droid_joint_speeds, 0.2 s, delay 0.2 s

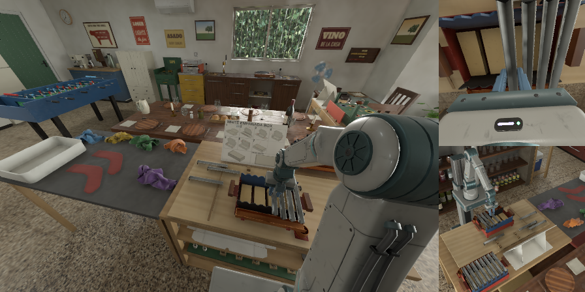R joints 9 13 10 125 -4 38 6, 462 2 157, 8 0 -100, -3 -100 0, 23. Torso joints 519. Base. Camera 10 168 726, 79 16 -59, 20 -98 0

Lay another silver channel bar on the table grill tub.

[0.01, 0.05, 0.00, 0.04, -0.01, -0.13, -0.04, 0.91, 0.000, 0.000, 0.000, 0.00]
